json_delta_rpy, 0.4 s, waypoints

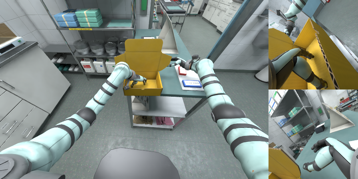R 690 -152 977, -9 96 -26, 99 7 -9, 48, tips 12 9 104, 17 69 105, 3 70 105. L 563 32 874, 20 5 -98, -40 92 -3, 81, tips 13 9 102, 18 -82 106, 3 -89 106. Base. Camera 147 9 1344, 62 8 -78, 11 -99 -2

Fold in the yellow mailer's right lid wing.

{"right": {"position": {"x": -40.5, "y": 17.4, "z": -7.8}, "rotation": {"roll": 0.0, "pitch": -0.1, "yaw": 0.0}, "thumb": {"thumb_x": 0.1, "thumb_y": 0.0, "thumb_z": 0.0}, "middle": {"middle_x": 0.1, "middle_y": 0.2, "middle_z": 0.2}}, "left": {"position": {"x": 1.9, "y": 1.9, "z": -11.6}, "rotation": {"roll": 0.9, "pitch": 0.3, "yaw": 0.4}, "grip": 0.83, "thumb": {"thumb_x": 3.1, "thumb_y": -2.7, "thumb_z": 0.4}, "index": {"index_x": -1.0, "index_y": 5.0, "index_z": 1.0}, "middle": {"middle_x": 0.1, "middle_y": 0.4, "middle_z": -0.1}}, "base": {"forward": 0.1, "left": 0.1, "turn_left": 0.0}}
